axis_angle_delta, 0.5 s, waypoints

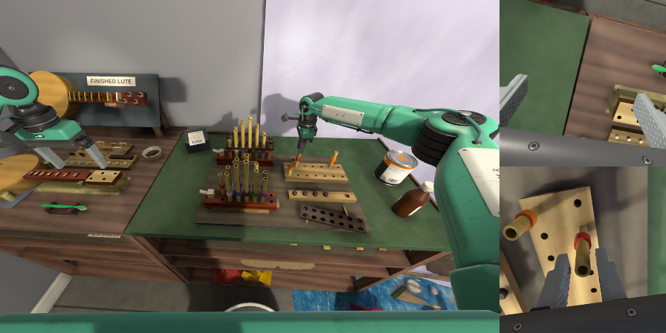R 744 -233 1044, 0 0 -100, 100 -5 0, 27. L 481 468 1200, 0 0 -100, 0 100 0, 110. Base. Camera 138 1 1521, 72 0 -70, -1 -100 0

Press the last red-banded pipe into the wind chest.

right position: 0.0 0.0 0.0; rotation: -0.06 -0.76 -0.64 0.2; gripper: 0.0
left position: 0.0 -0.1 0.0; rotation: 0.74 -0.65 -0.18 0.1
base: 0.0 0.0 0.1
